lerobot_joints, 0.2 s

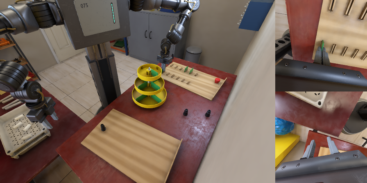R joints 93 63 -118 121 -66 -12 -88, 384 -405 140, 0 0 -100, -81 59 0, 40. L joints 62 76 -121 132 -42 -41 -123, 201 413 41, 1 0 -100, 95 31 0, 2. Torso joints 792. Base. Camera 938 -217 679, -65 34 -68, 50 87 -5
{"right_j1.pos": 92.6, "right_j2.pos": 62.8, "right_j3.pos": -118.5, "right_j4.pos": 121.3, "right_j5.pos": -66.5, "right_j6.pos": -12.4, "right_j7.pos": -88.5, "right_grip.pos": 36, "left_j1.pos": 61.6, "left_j2.pos": 76.0, "left_j3.pos": -121.0, "left_j4.pos": 131.9, "left_j5.pos": -42.4, "left_j6.pos": -40.9, "left_j7.pos": -122.9, "left_grip.pos": 2, "t1.pos": 791.7, "forward.pos": 0.0, "left.pos": 0.0, "turn_left.pos": 0.0}

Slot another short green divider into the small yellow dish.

{"right_j1.pos": 92.5, "right_j2.pos": 62.8, "right_j3.pos": -118.5, "right_j4.pos": 121.3, "right_j5.pos": -66.4, "right_j6.pos": -12.4, "right_j7.pos": -88.5, "right_grip.pos": 36, "left_j1.pos": 62.0, "left_j2.pos": 76.3, "left_j3.pos": -120.9, "left_j4.pos": 132.4, "left_j5.pos": -43.3, "left_j6.pos": -40.8, "left_j7.pos": -122.3, "left_grip.pos": 0, "t1.pos": 791.8, "forward.pos": -0.1, "left.pos": 0.1, "turn_left.pos": 0.0}
